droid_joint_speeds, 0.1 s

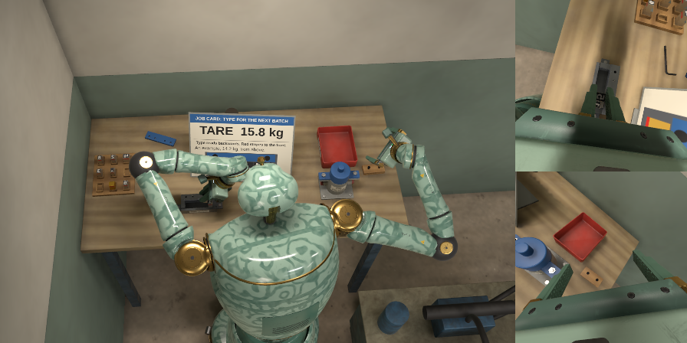R joints 117 127 -71 135 -100 83 -57, 352 -471 196, 71 9 -70, 51 -75 42, 110. L joints 125 19 -102 127 -128 138 130, 376 151 93, 11 55 -83, 98 -21 0, 16. Torso joints 209. Base. Camera -527 264 1841, 47 -16 -87, -28 -96 2

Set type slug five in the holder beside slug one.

[0.00, 0.01, 0.00, 0.00, 0.00, 0.00, -0.01, 0.00, -0.15, -0.07, -0.16, 0.06, -0.20, -0.11, 0.16, 0.92, 0.000, 0.000, 0.000, 0.00]
